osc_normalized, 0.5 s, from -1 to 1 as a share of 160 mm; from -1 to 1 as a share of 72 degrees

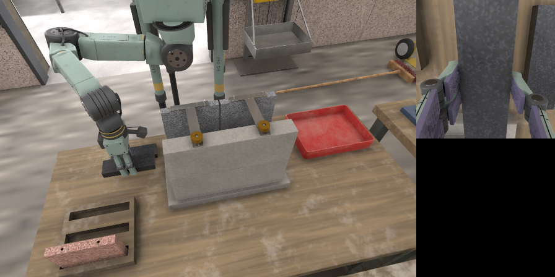R 595 -118 80, 0 0 -100, -96 -27 1, 51. Base. Camera 1032 191 711, -66 -8 -75, -8 100 -4

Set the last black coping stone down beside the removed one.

[0.000, 0.003, -0.333, 0.000, 0.000, 0.000, 0.30, 0.000, 0.000, 0.000]
